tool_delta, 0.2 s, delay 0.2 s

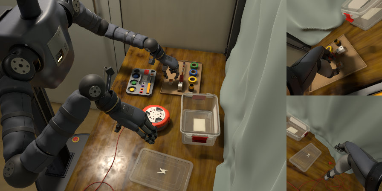R -52 740 561, 0 100 0, 98 0 -19, 96, tips 15 -12 123, 21 106 124, 4 106 125, -13 107 122, -28 104 102. L 114 1073 1180, 4 100 -1, -99 4 17, 18, tips 15 -24 124, 15 -70 125, 7 -44 74, -10 -40 66, -21 -39 59. Base. Camera 1123, -3 72 70, 100 4 0

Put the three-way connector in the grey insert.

R500500500 L500501524500500500499t500499500i500500500m500500500l500500500 B500500500
